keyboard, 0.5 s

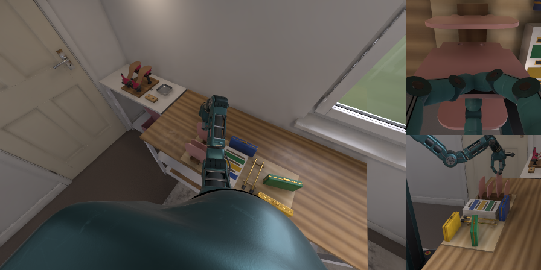R 29 656 504, 0 100 0, 47 0 -88, 1, tips 0 -6 148, 6 3 148, -11 7 151. Base. Camera 1620, 0 83 56, 100 0 0

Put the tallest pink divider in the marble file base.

> d76 r25 s46 k1 z23
